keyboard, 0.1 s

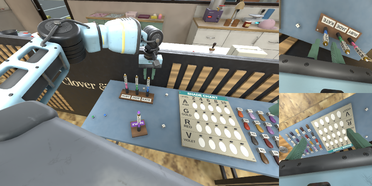R 384 207 115, 1 100 0, -92 0 38, 110. L 53 364 460, 0 100 0, -100 0 3, 31. Base. Head 22 47. Camera 1387, 0 73 68, 100 0 0

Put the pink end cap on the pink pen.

L> a5 r11 w3 q1
